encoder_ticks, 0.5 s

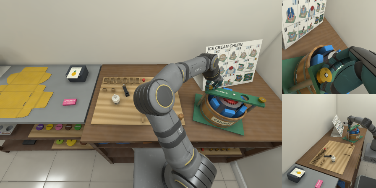R joints -49 48 -89 107 26 47 40, 448 -207 1042, 0 0 -100, 16 -99 0, 19, tips 6 24 103, 21 56 105, 6 55 105. Torso joints 578. Base. Head 0 52. Camera 14 158 1543, 62 0 -79, 0 -100 0
1487,2589,1040,3265,2342,2579,2502,19,6,24,103,21,56,105,6,55,105,578,0,0,2048,2047,2641

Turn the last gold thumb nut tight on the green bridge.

1521,2650,1041,3208,2348,2668,2605,2,26,56,88,17,37,98,4,41,99,578,0,0,2048,2046,2640
